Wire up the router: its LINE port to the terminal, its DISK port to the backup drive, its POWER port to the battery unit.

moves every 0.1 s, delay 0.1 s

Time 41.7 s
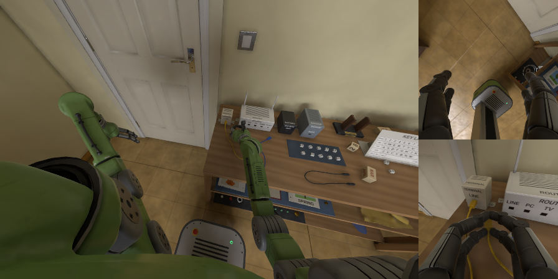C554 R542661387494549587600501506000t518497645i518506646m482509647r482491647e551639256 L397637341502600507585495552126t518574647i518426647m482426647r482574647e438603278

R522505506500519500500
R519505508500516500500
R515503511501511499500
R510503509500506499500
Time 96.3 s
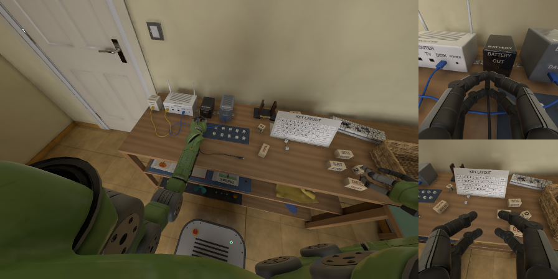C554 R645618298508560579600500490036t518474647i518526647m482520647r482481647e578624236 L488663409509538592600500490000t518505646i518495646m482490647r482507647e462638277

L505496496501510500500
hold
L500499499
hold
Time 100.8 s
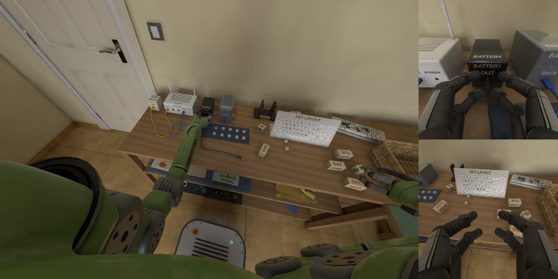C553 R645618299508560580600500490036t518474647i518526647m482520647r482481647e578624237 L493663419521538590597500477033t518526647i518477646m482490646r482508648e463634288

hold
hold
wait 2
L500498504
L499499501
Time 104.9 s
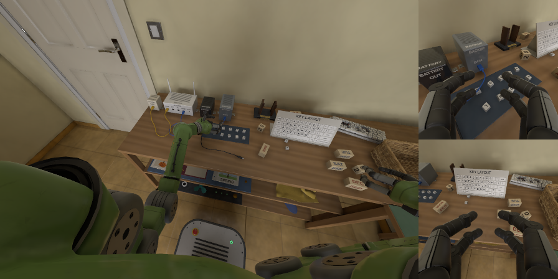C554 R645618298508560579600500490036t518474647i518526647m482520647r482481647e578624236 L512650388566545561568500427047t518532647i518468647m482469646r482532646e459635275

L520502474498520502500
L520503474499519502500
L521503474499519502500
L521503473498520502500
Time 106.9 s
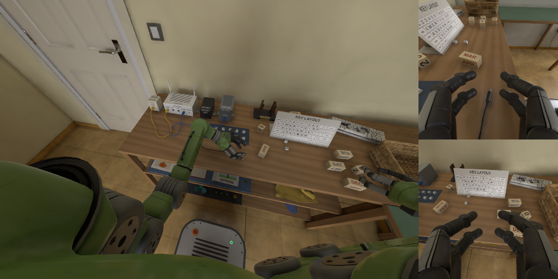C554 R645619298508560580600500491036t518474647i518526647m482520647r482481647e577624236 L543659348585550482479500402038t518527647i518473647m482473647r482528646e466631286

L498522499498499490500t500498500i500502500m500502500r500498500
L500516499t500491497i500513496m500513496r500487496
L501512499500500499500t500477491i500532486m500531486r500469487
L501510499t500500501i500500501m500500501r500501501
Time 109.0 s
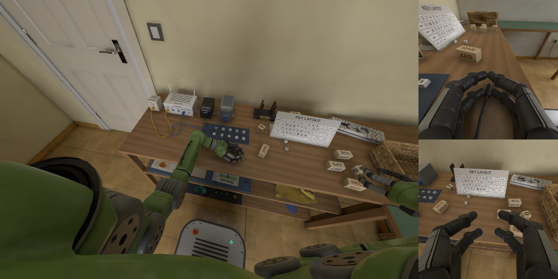C554 R645619298508560579600500490036t518474647i518526647m482520647r482481647e577624236 L544671347591537481480500402000t518505647i518491647m482486647r482513647e465634286

Lt500496498i500505497m500509497r500492498
hold
hold
L496491500501499502500
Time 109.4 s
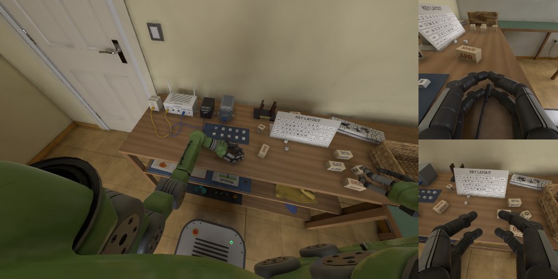C554 R645619298508560579600500490036t518474647i518526647m482520647r482481647e577624236 L544671347591537481480500402000t518505647i518492646m482487647r482511647e465634286

L492477501501497505500
L487462504501494508500
L481454506501492510500t500498498i500504498
L471458511501491509500
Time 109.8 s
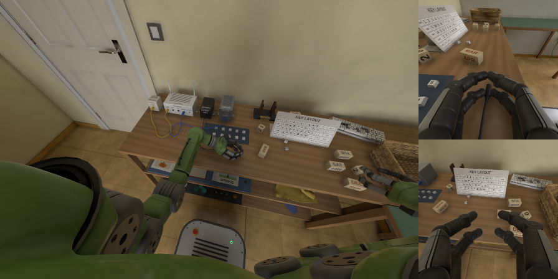C554 R645619298508560579600500490036t518474647i518526647m482520647r482481647e577624236 L541663348589544486485500401000t518505647i518492646m482488647r482512647e464633283

L461468516501490507500
L454481520500489505500
L450491521500489502500
L449496522500489501500
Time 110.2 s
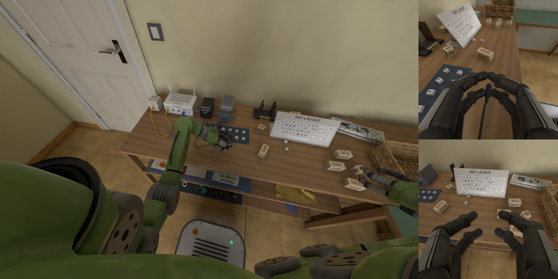C554 R645619298508560580600500490036t518474647i518526647m482520647r482481647e577624236 L526649355585553500500500400000t518505646i518492646m482488647r482512647e460630280

L449497522500489501500
L449497522500489501500
L449498522500489501500
L449497522500489501500i500503499
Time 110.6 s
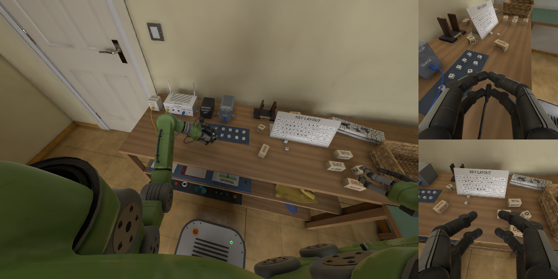C554 R645619298508560580600500490036t518474647i518526647m482520647r482481647e578624236 L504648364583554513516500401000t518505646i518492646m482488647r482512647e455629281

L449497522500489502500
L450498522499487502500
L453498524500485501500
L461500523500483501500t500498499
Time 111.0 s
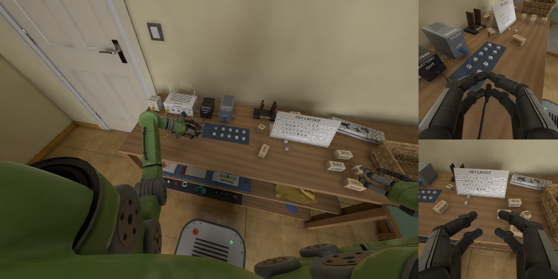C554 R645619298508560579600500490036t518474647i518526647m482520647r482481647e578624236 L483647374579556526532500405000t518505646i518492646m482488647r482512647e449627284

L471501523500482501500
L481502521500481500500
L488503520501480500500
L493504518501480500500
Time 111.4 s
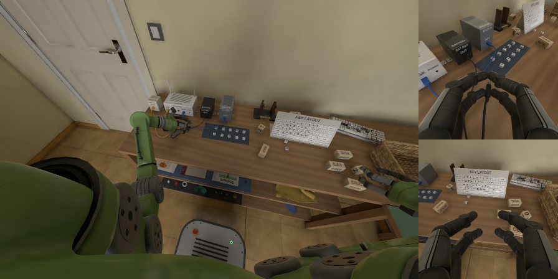C554 R645619298508560579600500490036t518474647i518526647m482520647r482481647e578624236 L470648385570557544554499416000t518505646i518492646m482488647r482512647e447628284

L496504517501480500500
L498504517501480500500
L501505516501480500500
L503504516502480500500
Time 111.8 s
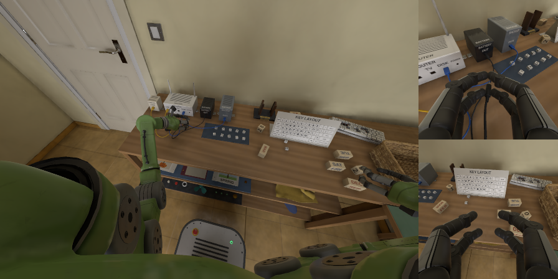C554 R645619298508560579600500490036t518474647i518526647m482520647r482481647e578624236 L467650393554556562576499435000t518505646i518492646m482488647r482512647e450630281

L505505516502480500500
L506504516501480500500
L506505515501481500500
L506505515502481500500t500497499
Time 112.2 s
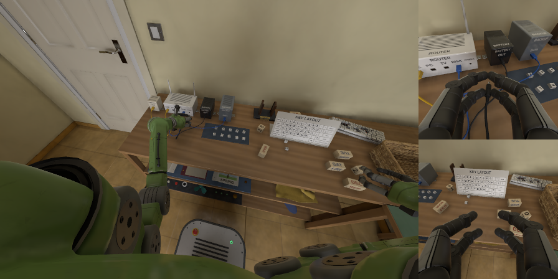C554 R645619298508560579600500490036t518474647i518526647m482520647r482481647e578624236 L468652401535556575591499459000t518505646i518492646m482488647r482512647e453632278

L506506515502480500500
L506506515501480500500
L507505516502481500500
L507508517503481500500
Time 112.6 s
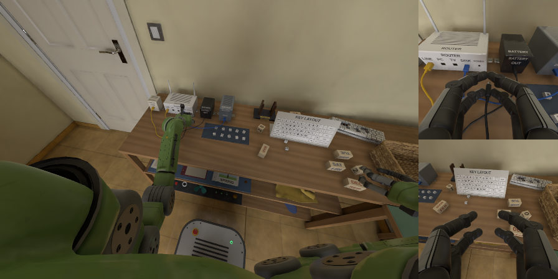C554 R645619298508560579600500490036t518474647i518526647m482520647r482481647e578624236 L469655408512555583599500485000t518505646i518492646m482488647r482512647e457632280

L507514518505481500500
L507523518510485500500
L507533516514491501500
L507534510512497502500
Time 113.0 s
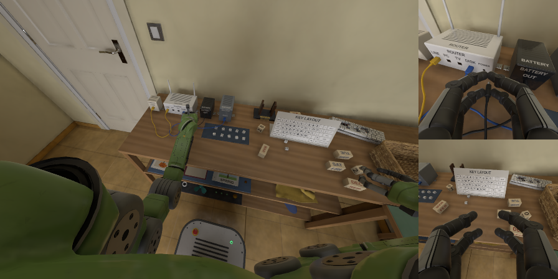C554 R645619298508560579600500490036t518474647i518526647m482520647r482481647e577624236 L471660416491548587599499511000t518505646i518492646m482488647r482512647e462632285

L505525504507500501500
L502514500
L501505498t500498499
Lt500494497i500509496m500513495r500487495
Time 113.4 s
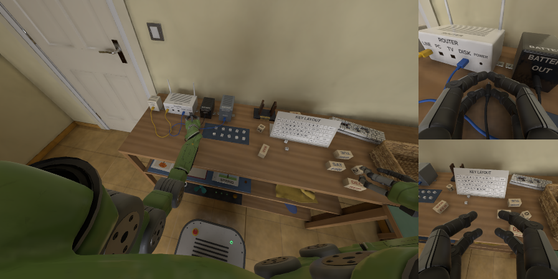C554 R645619298508560579600500490036t518474647i518526647m482520647r482481647e577624236 L472671419487538592599500514000t518505646i518492646m482488647r482512647e463636287

Lt500487493i500519490m500522489r500478489
Lt500483491i500525486m500528485r500472485
Lt500483491
hold
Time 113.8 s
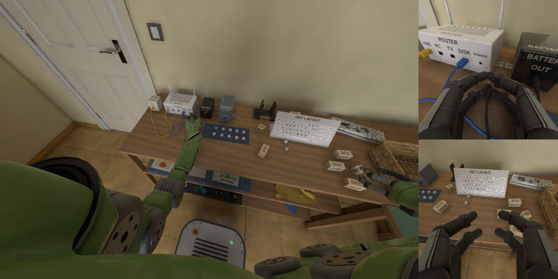C554 R645619298508560579600500490036t518474647i518526647m482520647r482481647e577624236 L473671419487538592599499514000t518504645i518493645m482489646r482511647e463636287

Li500523487m500526486
Lt500491495i500515492m500519491r500480490
Lt500505499i500500498m500504497r500495496
Lt500514501i500490501m500493500r500506499
Lt500514501i500488501m500492500r500508499
Li500489502m500491501r500508501
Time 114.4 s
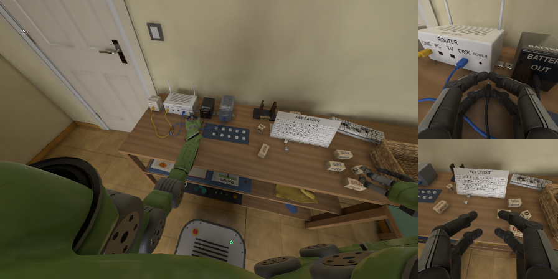C554 R645619298508560579600500490036t518474647i518526647m482520647r482481647e577624236 L473671419487538592599499514001t518509645i518492644m482488646r482512646e463636287

Lm500492501r500507501
Lm500493501r500505501
Lm500495501
L499501500
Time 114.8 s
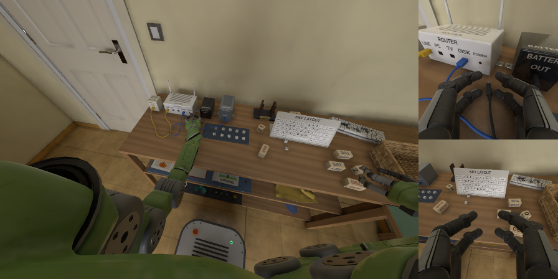C554 R645619298508560580600500490036t518474647i518526647m482520647r482481647e577624236 L473671419487538592599499514021t518519646i518482646m482481646r482520646e463636287

Lm500497501
Lr500500501
Lm500498501
L500501498
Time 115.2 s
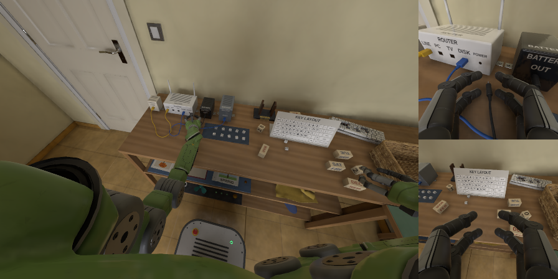C554 R645619298508560580600500490036t518474647i518526647m482520647r482481647e577624236 L473671419487538592599499514022t518519646i518481646m482480646r482521647e463636287

L502501494m500499501r500499500
L503502490m500500501r500499500
L503502491m500501501
L501502495500500500500m500502500r500498499
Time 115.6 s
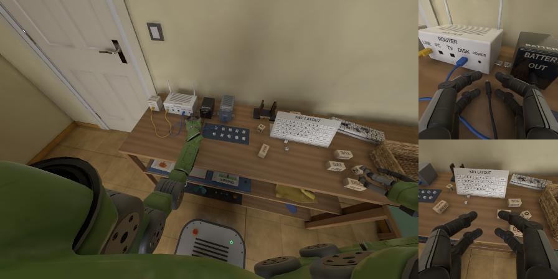C554 R645619298508560579600500490036t518474647i518526647m482520647r482481647e577624236 L474671417487538592599500514022t518519646i518481646m482478647r482520647e463636285

Lm500503500
Lm500504499
Lt500498500i500502500m500506499r500497500
Lt500496500i500504500m500508499r500496500
L500501499i500505500m500508499r500496500
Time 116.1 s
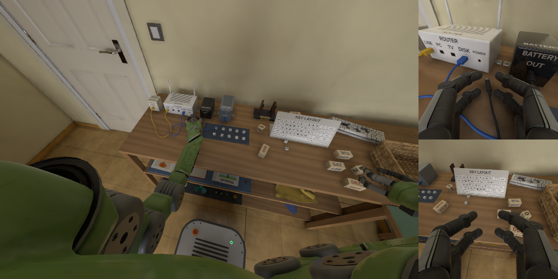C554 R645619298508560579600500490036t518474647i518526647m482520647r482481647e577624236 L474671416487537592599500514021t518519646i518482646m482479648r482518646e463637285

Lt500496500i500505500m500508499r500495500
Lt500496500i500505500m500507499r500496500
Lt500496500i500505500m500507499r500496500
Lt500496500i500505500m500507499r500495500
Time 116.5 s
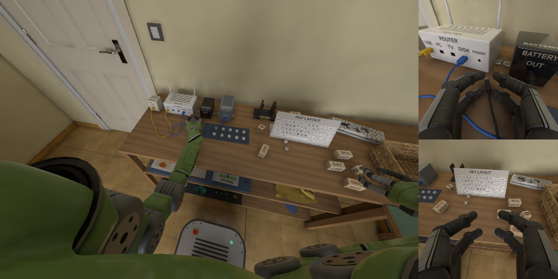C554 R645619298508560579600500490036t518474647i518526647m482520647r482481647e577624236 L474671416487537592599500514010t518513646i518487646m482486647r482513646e463637284

Lt500496500i500505500m500506499r500495500
Lt500496500i500505500m500506499r500495500
Lt500496500i500505500m500501499r500500499
Lt500496500i500505500r500500499
